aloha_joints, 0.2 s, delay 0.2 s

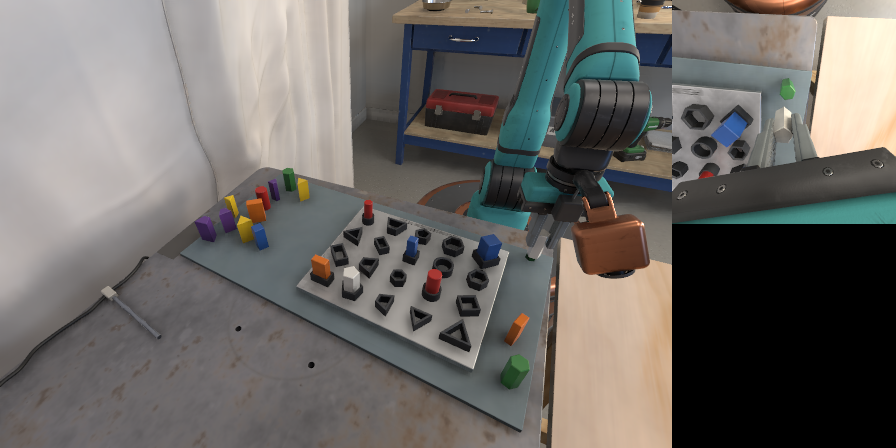R joints -18 -12 126 0 65 -7, 481 139 819, 0 0 -100, -42 91 0, 20. Camera 1021 135 1244, -58 -49 -65, -61 79 -6
[-0.318, -0.205, 2.207, 0.000, 1.137, -0.119, 0.18]

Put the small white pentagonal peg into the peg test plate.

[-0.136, -0.229, 2.128, 0.004, 1.241, -0.340, 0.00]
